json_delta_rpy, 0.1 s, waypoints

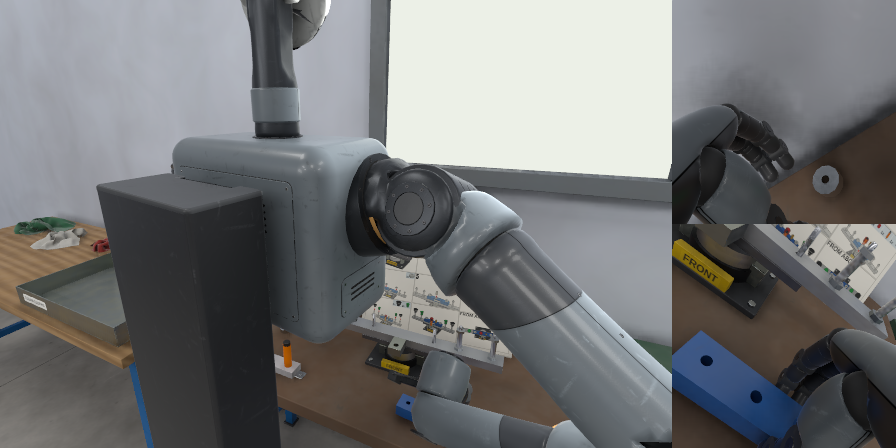R 286 -197 26, 1 -1 -100, 100 8 1, 34, tips 17 21 124, 26 71 125, 6 71 125, -13 41 58. L 702 397 63, 0 2 -100, -97 -25 -1, 47, tips 17 -15 123, 26 -79 125, 6 -78 125, -13 -40 67. Base. Camera -317 -371 648, 76 57 -31, 59 -81 -1

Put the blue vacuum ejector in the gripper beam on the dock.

{"right": {"position": {"x": -0.2, "y": 0.1, "z": 7.6}, "rotation": {"roll": 0.0, "pitch": 0.0, "yaw": 2.3}, "grip": 0.21, "thumb": {"thumb_x": 3.1, "thumb_y": 32.9, "thumb_z": -11.1}, "index": {"index_x": -1.9, "index_y": -18.3, "index_z": -5.0}, "middle": {"middle_x": 0.0, "middle_y": -17.3, "middle_z": -6.2}, "ring": {"ring_x": 0.1, "ring_y": 0.1, "ring_z": -0.3}}, "left": {"position": {"x": -0.3, "y": 0.0, "z": 0.3}, "grip": 0.50, "thumb": {"thumb_x": -0.8, "thumb_y": 0.4, "thumb_z": 0.3}, "index": {"index_x": -0.1, "index_y": -0.3, "index_z": 0.0}, "middle": {"middle_x": 0.0, "middle_y": -0.1, "middle_z": 0.0}, "ring": {"ring_x": -0.1, "ring_y": 0.2, "ring_z": -1.0}}}
